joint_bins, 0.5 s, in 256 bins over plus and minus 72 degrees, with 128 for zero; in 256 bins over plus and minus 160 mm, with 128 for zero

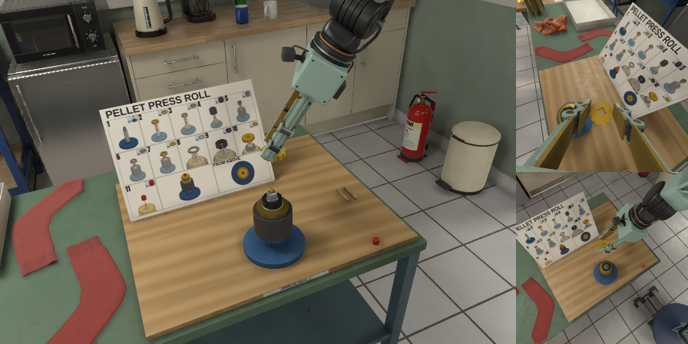R joints -13 41 112 76 21 64, 817 306 244, 26 42 -87, 86 -52 1, 56. Torso joints 262. Camera 84 617 719, 77 -28 -57, -38 -92 -5

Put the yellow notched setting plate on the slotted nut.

118 124 145 177 121 92 67 128
